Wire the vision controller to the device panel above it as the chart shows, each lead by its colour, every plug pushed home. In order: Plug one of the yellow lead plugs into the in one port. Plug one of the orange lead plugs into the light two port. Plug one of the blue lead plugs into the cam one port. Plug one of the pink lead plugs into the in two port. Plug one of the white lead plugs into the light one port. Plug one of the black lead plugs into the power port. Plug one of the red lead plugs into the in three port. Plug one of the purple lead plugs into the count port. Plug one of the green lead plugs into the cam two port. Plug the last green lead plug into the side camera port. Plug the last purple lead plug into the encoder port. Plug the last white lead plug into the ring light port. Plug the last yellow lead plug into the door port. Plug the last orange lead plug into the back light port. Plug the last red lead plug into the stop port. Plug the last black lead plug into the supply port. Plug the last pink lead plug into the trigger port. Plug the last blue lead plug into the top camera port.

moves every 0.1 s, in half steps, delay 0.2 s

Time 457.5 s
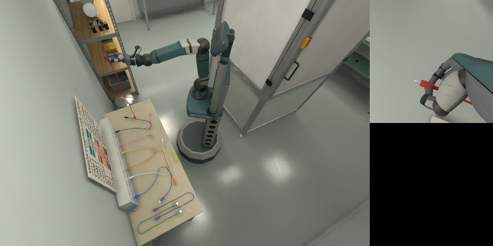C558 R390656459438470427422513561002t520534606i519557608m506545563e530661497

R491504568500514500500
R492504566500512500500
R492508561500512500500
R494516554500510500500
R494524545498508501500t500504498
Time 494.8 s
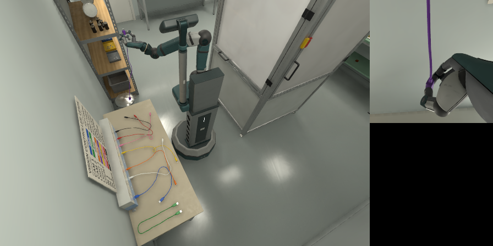C558 R403652525452428550430497429005t518532607i518559609m507545562e535661520

R500500500 B503501508
B506501517
B509501526
R500500500 B512501534
B514501542
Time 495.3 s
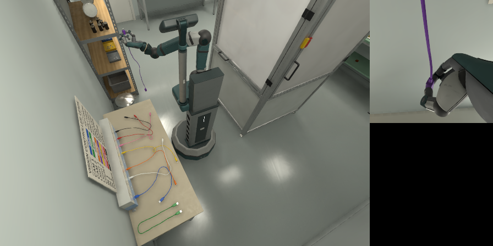C558 R402652522450428549432497426005t518532607i518559609m507545562e533661523

B517501549
R499500498 B519501556
B521502562
B523502568
B525502571
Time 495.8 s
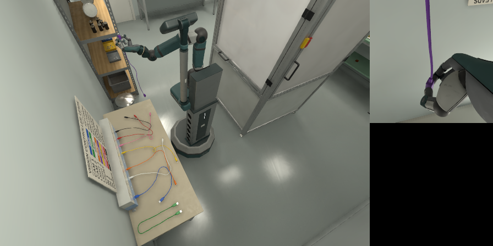C558 R397652505442428538447497415005t518532607i518559609m507545562e525661531

B525502574
B526502578
R503498497 B527502580
B527502580
B526503580
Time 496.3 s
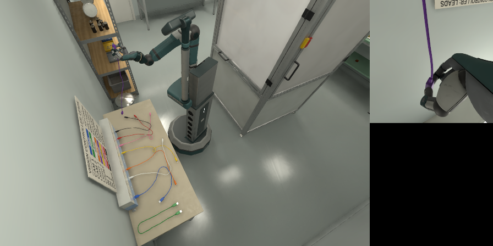C558 R396652478433428520474497404005t518532607i518559609m507545562e511661540

B526503579
B525502574
B524502569
B522502566
B520502561
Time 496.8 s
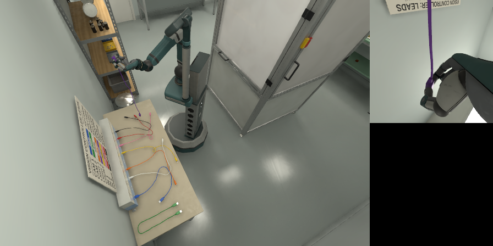C558 R403652451430428499504497400005t518532607i518559609m507545562e495661544

R500500500 B518502555
B516502548
B514501541
B511501533
B508501524
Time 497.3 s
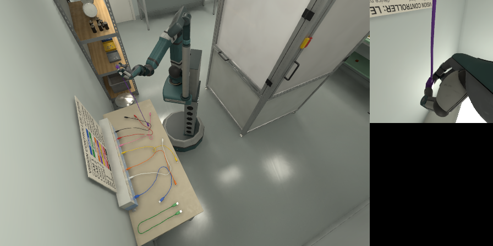C558 R413652434432428485525497403005t518532607i518559609m507545562e484661544

Rt500514492i502487493 B505501516
R499500503 B501501508
hold
hold
hold
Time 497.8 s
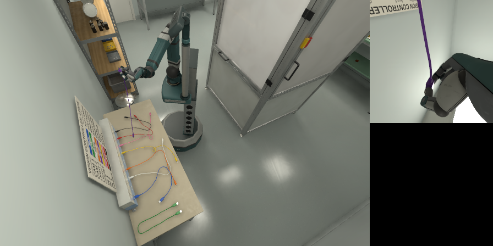C558 R415652430433428481530497405004t517533607i518559609m507545562e481661544

hold
hold
hold
hold
B500500500
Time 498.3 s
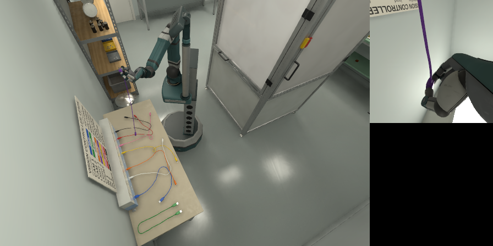C558 R416652429433428480531497405004t517533607i518559609m507545562e481661544

hold
hold
hold
hold
hold
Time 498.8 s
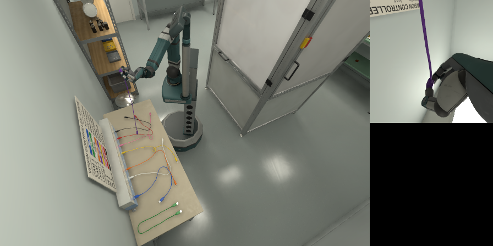C558 R416652429433428480531497405004t516533607i518559609m507545562e481661544

hold
hold
hold
hold
hold
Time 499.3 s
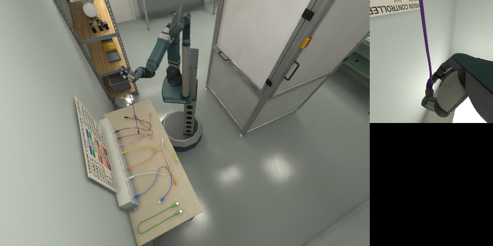C558 R416652429433428480531497405004t516533607i518558608m507545562e481661544

hold
hold
hold
Rt503513493
hold
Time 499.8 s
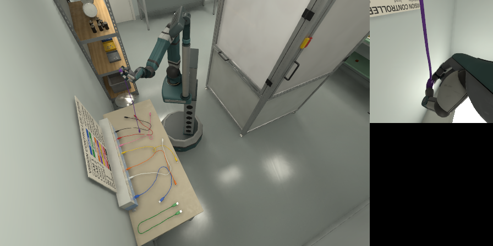C558 R416652429433428480531497405004t516533607i518558608m507545562e481661544

hold
hold
hold
hold
hold
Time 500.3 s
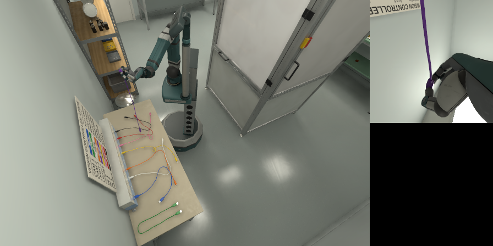C558 R416652429433428480531497405004t517533607i518558608m507545562e481661544

hold
hold
hold
hold
hold
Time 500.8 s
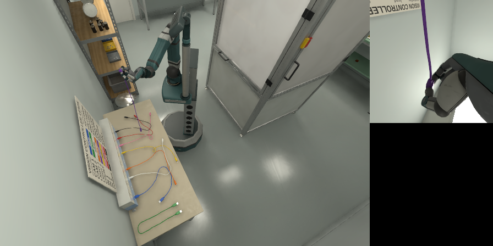C558 R416652429433428480531497405004t517533607i518558608m507545562e481661544

hold
hold
hold
hold
hold
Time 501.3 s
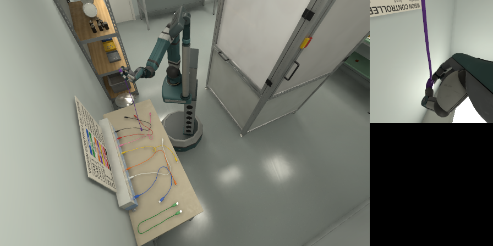C558 R416652429433428480531497405004t517533607i518558608m507545562e481661544

hold
hold
hold
hold
hold
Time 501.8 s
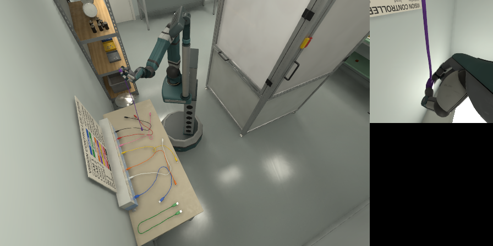C558 R416652429433428480531497405004t517533607i518558608m507545562e481661544

hold
hold
Rt503513492
hold
hold
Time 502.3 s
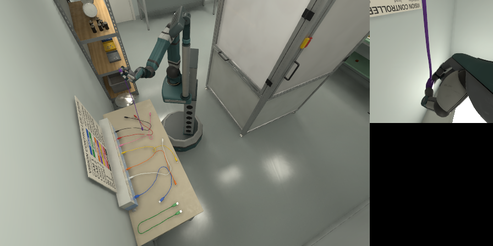C558 R416652429433428480531497405004t517533607i518558609m507545562e481661544

hold
hold
hold
hold
hold
